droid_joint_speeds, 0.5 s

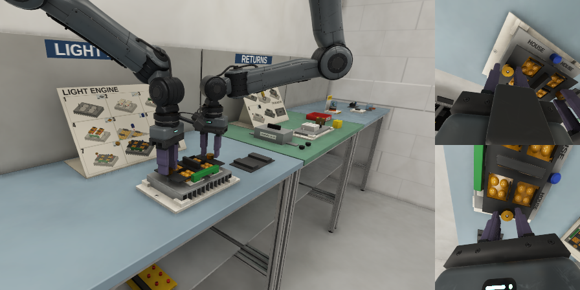R joints -17 19 -39 106 -18 -80 125, 213 -91 87, 1 0 -100, 91 42 0, 33. L joints 56 18 -123 102 -52 -40 -171, 211 83 87, 0 0 -100, 32 -95 0, 33. Torso joints 743. Base. Camera -316 488 381, 62 -72 -32, -74 -67 5

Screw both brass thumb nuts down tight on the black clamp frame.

[0.23, 0.07, -0.05, -0.09, -0.96, 0.08, -0.74, 0.65, -0.35, 0.19, 0.47, -0.04, -0.20, -0.19, 1.42, 0.65, 0.002, 0.000, 0.000, 0.000]
